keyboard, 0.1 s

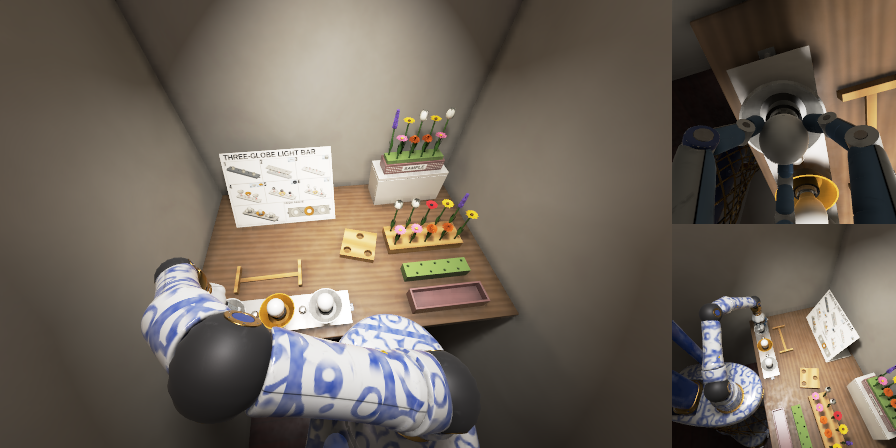R -331 691 208, 0 100 0, 63 0 78, 47, tips 0 -31 146, 28 14 146, -27 18 147. Base. Camera 777, 0 79 61, 100 0 0

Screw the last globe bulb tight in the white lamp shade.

> e11 x15 index -1 1 0
